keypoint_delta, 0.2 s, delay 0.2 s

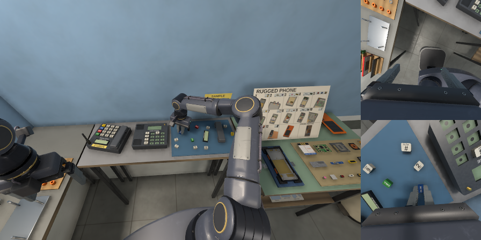R 2 680 562, 0 100 0, -91 0 42, 14. L -333 414 143, 0 100 0, 93 0 35, 110. Base. Camera 703, 0 72 69, 100 0 0

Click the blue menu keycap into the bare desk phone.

R491469494487501504514501496 L500500500500500500500500500 B500500500
